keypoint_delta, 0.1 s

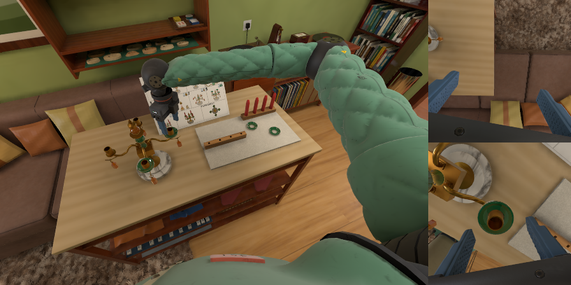R -187 475 483, -4 100 -1, 38 2 93, 72. L -718 146 288, 0 100 0, -99 0 -16, 110. Base. Head -9 50. Camera 702, -3 78 63, 100 3 0

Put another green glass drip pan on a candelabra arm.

R524492512499500496502500504 L499499499499501499499501500 B500500500
